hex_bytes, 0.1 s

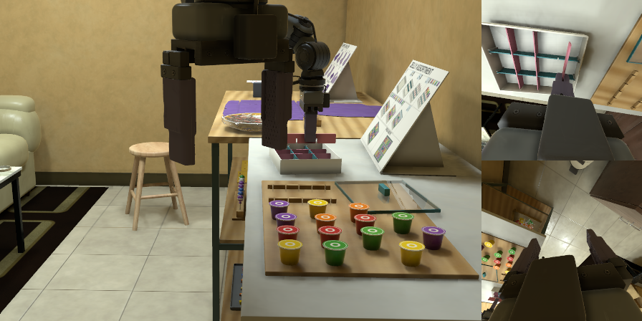R -8 111 520, 0 100 0, -80 0 -60, 94. L 182 299 1474, 0 100 0, 1 0 -100, 1. Base. Camera 389, 0 24 97, 100 -1 0

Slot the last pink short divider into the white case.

8008008008008008000008127D88137FF7FE7CBFFB800800800
